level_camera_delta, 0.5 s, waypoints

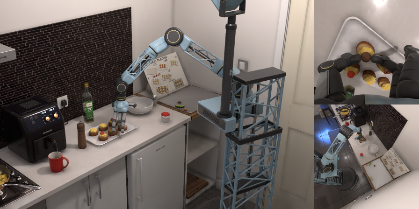R -234 1300 2511, -1 100 0, -16 0 -99, 24, tips 0 -26 158, 30 109 169, 0 21 159, -30 109 169. Camera 1354, 0 42 91, 100 0 0

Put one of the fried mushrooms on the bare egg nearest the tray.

R500499500500500500506t500497500i500504498m500504500r500504498
